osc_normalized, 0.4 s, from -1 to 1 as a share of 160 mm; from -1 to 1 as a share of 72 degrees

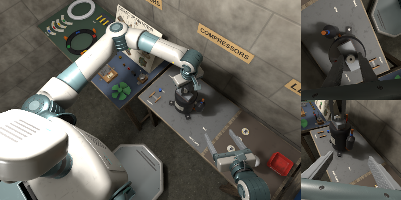R 507 -266 286, 47 64 -61, 80 -59 0, 96. L 590 -10 246, 0 0 -100, -95 33 0, 38. Base. Camera 236 -220 1068, 22 34 -91, 70 -70 -10

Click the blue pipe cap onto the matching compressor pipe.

[0.000, 0.000, 0.000, 0.000, 0.000, 0.000, -0.50, 0.003, 0.004, 0.034, 0.000, 0.000, 0.000, 0.40, 0.000, 0.000, 0.000]
